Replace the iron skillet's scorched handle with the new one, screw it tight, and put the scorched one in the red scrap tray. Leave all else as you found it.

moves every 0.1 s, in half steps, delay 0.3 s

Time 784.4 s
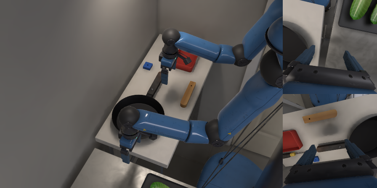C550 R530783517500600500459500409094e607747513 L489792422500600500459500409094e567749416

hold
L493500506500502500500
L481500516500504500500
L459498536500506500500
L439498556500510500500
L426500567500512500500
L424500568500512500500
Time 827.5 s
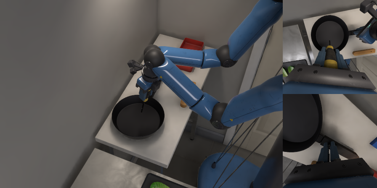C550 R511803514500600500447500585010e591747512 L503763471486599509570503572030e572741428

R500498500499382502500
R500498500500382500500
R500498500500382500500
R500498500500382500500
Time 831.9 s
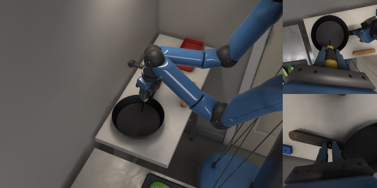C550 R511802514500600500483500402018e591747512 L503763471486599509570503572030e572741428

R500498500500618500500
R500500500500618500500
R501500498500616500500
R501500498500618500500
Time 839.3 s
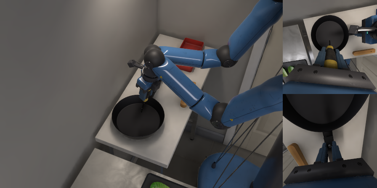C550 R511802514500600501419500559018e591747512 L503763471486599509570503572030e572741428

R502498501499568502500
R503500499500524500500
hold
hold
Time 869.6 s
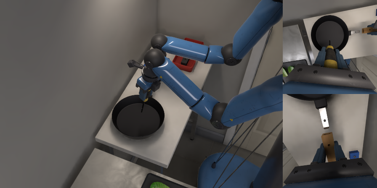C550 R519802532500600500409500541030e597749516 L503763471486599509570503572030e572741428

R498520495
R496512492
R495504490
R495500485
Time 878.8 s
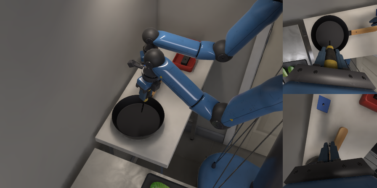C550 R510794530500600500596500529010e588745517 L503763471486599509570503572030e572741428

R504502455499412502500
R505500459499422502500
R505500470500442500500
R502500482500464500500
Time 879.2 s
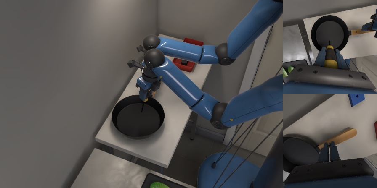C550 R511795519500600500554500584010e590746513 L503763471486599509570503572030e572741428

R501500492498484499500
hold
R500500500500500500500
hold
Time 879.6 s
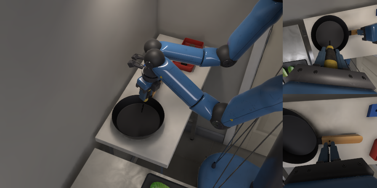C550 R512795514500600500526500597010e591747512 L503763471486599509570503572030e572741428

hold
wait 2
R500500500
R500506500500498500500
R500510500
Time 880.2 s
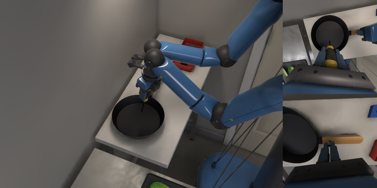C550 R512795514500600500526500597010e590747512 L503763471486599509570503572030e572741428

R502510501
R502510501
R500510500
R500508500
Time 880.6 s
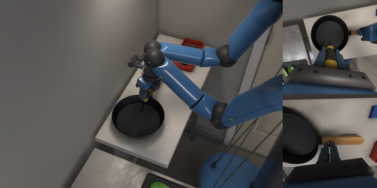C550 R512797514500600500525500597010e591747512 L503763471486599509570503572030e572741428

R500508500
R502510501
R503508499
R501508498
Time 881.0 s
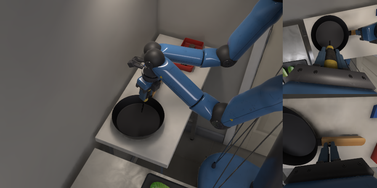C550 R511799514500600500525500597010e591747512 L503763471486599509570503572030e572741428

R500508500
R500508500
R500508500
hold
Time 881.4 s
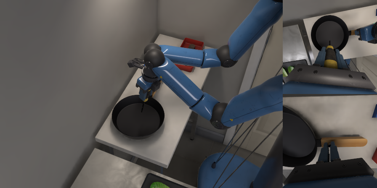C550 R512801514501600500525500597010e591747512 L503763471486599509570503572030e572741428

hold
hold
hold
hold
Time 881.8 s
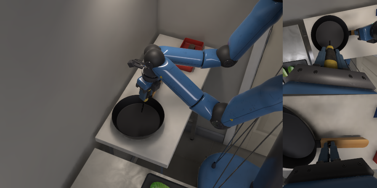C550 R512802514500600500525500597010e591747512 L503763471486599509570503572030e572741428

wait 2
R500500500
R500500500502522501500
R500500500502570501500
R500500500500604500500
R500502500500616500500
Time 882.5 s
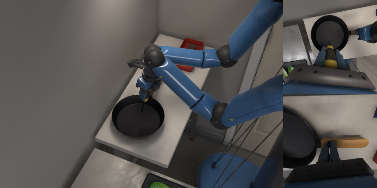C550 R512802514500600500531499595009e591747512 L503763471486599509570503572030e572741428

R499502502500618500500
R501502503500618500500
R501502503500618500500
R502502501501618498500
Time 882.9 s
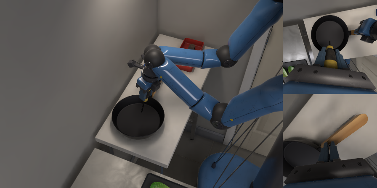C550 R512802514500600500591500540009e591747512 L503763471486599509570503572030e572741428

R502502501501618498500
R504502501503618499500
R504502501501618498500
R504502501500618500500
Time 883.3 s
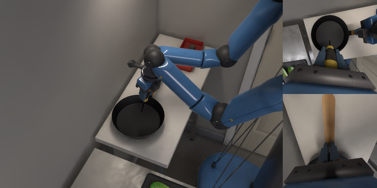C550 R511802514501600500588499453009e591747512 L503763471486599509570503572030e572741428

R504502501500618500500
R504502500501618498500
R504502500501618498500
R504502500501618498500
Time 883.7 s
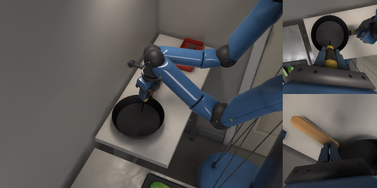C550 R511802514500600500519500402009e591747512 L503763471486599509570503572030e572741428

R504502500498618499500
R504502500498618499500
R505502498501616498500
R503502497501616498500
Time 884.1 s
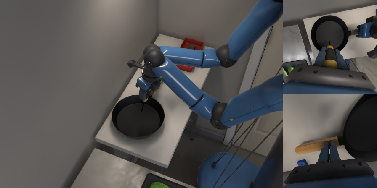C550 R511802514500600499435500424009e591747512 L503763471486599509570503572030e572741428

R503502497500618500500
R503502499500618500500
R503502499498618499500
R501502498500618500500
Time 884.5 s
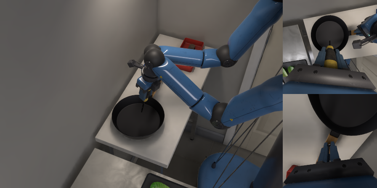C550 R511802515500600500400500503009e591747512 L503763471486599509570503572030e573741428

R501502498500618500500
R501502498500618500500
R501502498500594500509
R501502498500548500500
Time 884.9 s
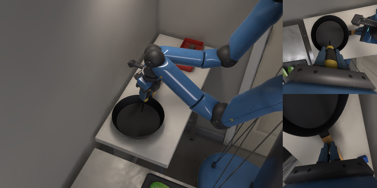C550 R512802514500600500440500580009e592747512 L503763471486599509570503572030e573741428

hold
hold
hold
hold
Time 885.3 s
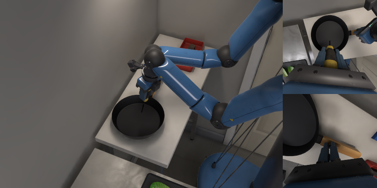C550 R512802514500600500480500598016e592747512 L503763471486599509570503572030e573741428

R500498500500478500500
R500498500500430500500
R500498500500396500500
R500500500498384499500
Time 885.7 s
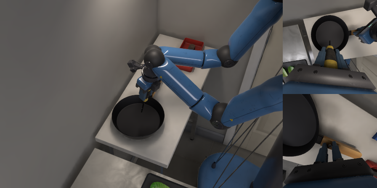C550 R512803514500600500474500596018e592747512 L503763471486599509570503572030e572741428

R500500500498382499500
R500500500500382500500
R500498500500382500500
R502498501500382500500
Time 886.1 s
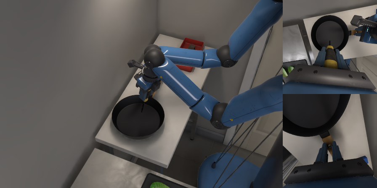C550 R512803514500600499411501545018e591747512 L503763471486599509570503572030e572741428

R502500501499382502500
R503500499500382500500
R500500500500382500500
R500500500498382499500
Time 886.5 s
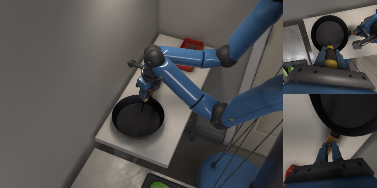C550 R512803514500600499409500458018e591747512 L503763471486599509570503572030e572741428

R500498500498384499500
R500498500500384500500
R500500500500382500500
R502500501500382500500
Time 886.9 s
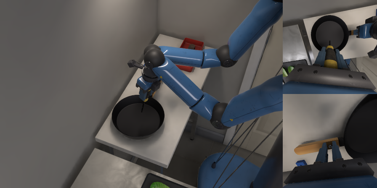C550 R512803514501600499476499403018e591747512 L503763471486599509570503572030e572741428

R502498501499382502500
R501500498499382502500
R500500500500382500500
R500500500500382500500
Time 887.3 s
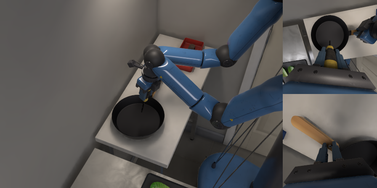C550 R512803514501600500561499421018e591747512 L503763471486599509570503572030e572741428

R500498500500382500500
R500498500500384500500
R500498500500382500500
R500500500500382500500
